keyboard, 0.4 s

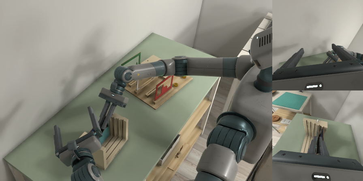R -120 1068 863, -37 68 -63, -87 -1 50, 13. L -192 815 680, -29 11 95, 86 -41 32, 128. Base. Camera 1223, 3 70 72, 100 -4 0

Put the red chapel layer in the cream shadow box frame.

R> d9 r38 w10 e1 z17
